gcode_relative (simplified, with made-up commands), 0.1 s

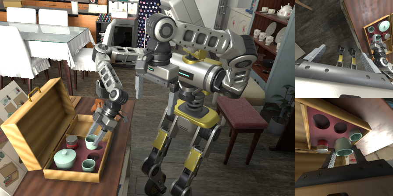R 548 -110 125, 58 -12 -81, 21 98 1, 52. L 513 168 411, 0 0 -100, 0 -100 0, 110. Base. Camera 941 513 726, -66 -57 -48, -68 73 6

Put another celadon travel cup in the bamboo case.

T1 G91 G1 X-0.2 Y0.0 Z-4.7 A0.0 B0.0 C0.0 S46.3
